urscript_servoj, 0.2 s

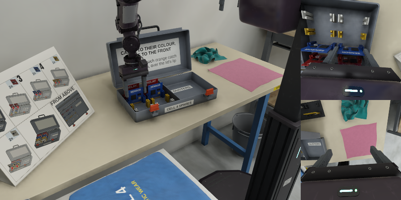R joints 120 41 -111 118 -79 19 165, 416 -152 328, 0 0 -100, 0 -100 0, 110. L joints 83 74 -121 98 -60 -5 -70, 339 417 64, -14 1 -99, 7 100 0, 70. Torso joints 883. Base. Camera -532 871 638, 73 -44 -53, -52 -86 0
servoj([2.0864, 0.7164, -1.9366, 2.0651, -1.3754, 0.3279, 2.8812]) # right
rq_move(0) # right
servoj([1.4405, 1.2866, -2.1084, 1.7165, -1.0447, -0.0819, -1.2303]) # left
rq_move(94) # left
set_torso([0.883])
set_base([0.000, 0.000, 0.0000])

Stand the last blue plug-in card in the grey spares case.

servoj([1.4409, 1.2877, -2.1091, 1.7154, -1.0449, -0.0798, -1.2323]) # left
rq_move(59) # left
set_base([0.000, 0.000, 0.0001])
